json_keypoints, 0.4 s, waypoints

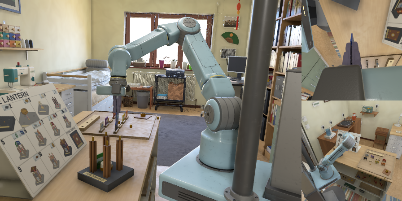R 421 142 195, -10 16 -98, 86 51 0, 2. Base. Camera -179 821 413, 54 -82 -19, -83 -56 4
{"arm": {"points": [432.8, 122.5, 312.5, 411.6, 135.9, 194.7, 430.2, 147.1, 194.6]}, "base": [0.0, 0.0, 0.000]}

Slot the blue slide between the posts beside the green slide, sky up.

{"arm": {"points": [403.6, 172.5, 324.4, 379.5, 175.9, 206.5, 390.4, 192.7, 206.4]}, "base": [0.0, 0.2, 0.000]}
